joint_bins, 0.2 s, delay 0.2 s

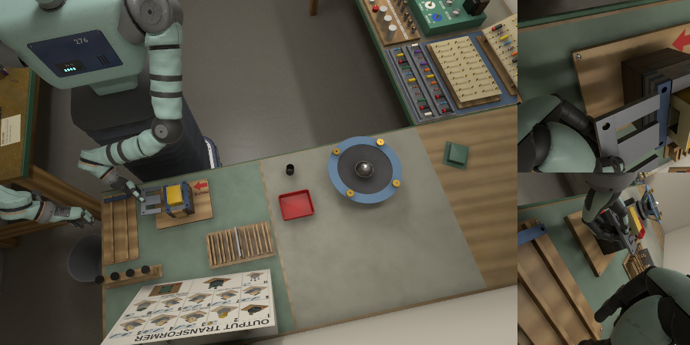R joints 62 63 -92 103 104 -22 -54, 427 -169 112, 30 2 -96, -2 100 2, 12, tips 13 22 105, 13 57 106, 5 36 62. L joints 52 -1 -90 76 68 -147 6, 384 17 102, 80 59 2, 1 -5 100, 1, tips 13 -32 104, 17 -46 105, 4 -45 105. Torso joints 382. Base. Camera 776 393 1097, -38 1 -93, 20 98 -7

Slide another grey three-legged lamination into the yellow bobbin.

128 128 128 128 128 128 128 38 128 128 128 128 128 128 128 128 128 126 130 130 125 134 124 124 0 128 128 128 128 128 128 128 128 128 128 128 128 128
